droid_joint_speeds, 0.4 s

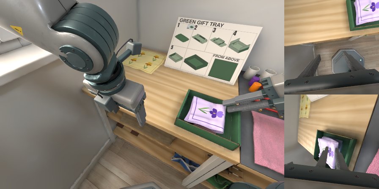R joints 98 111 -87 137 -66 61 -121, 370 -404 81, 42 52 -75, -43 -61 -67, 26. L joints 143 14 -111 137 -68 48 -109, 359 -12 132, 18 -15 -97, -63 -78 0, 90. Torso joints 500. Base. Head -10 45. Camera 132 -16 448, 70 -12 -71, -17 -98 0

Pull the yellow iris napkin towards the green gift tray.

[-0.03, -0.12, 0.31, -0.01, 0.02, 0.36, 0.25, 0.79, 0.00, 0.00, 0.00, 0.00, 0.00, 0.00, 0.00, 0.30, 0.000, 0.000, 0.000, 0.000, 0.00, 0.00]
